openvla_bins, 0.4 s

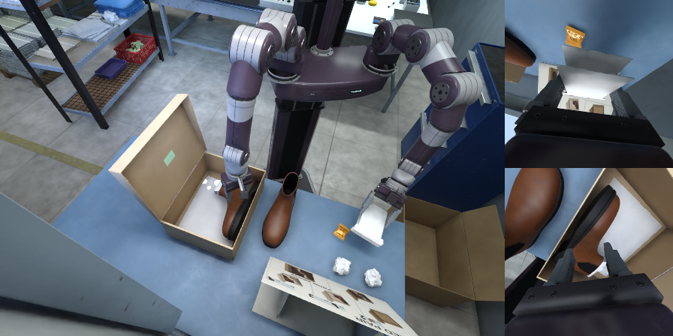R -55 92 882, -4 60 80, -89 34 -30, 55. L 444 183 901, -47 86 22, 84 51 -19, 83. Base. Camera 1727, 4 -59 -80

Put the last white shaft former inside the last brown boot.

163 114 124 102 67 72 149 110 99 132 127 129 158 222 128 128 128
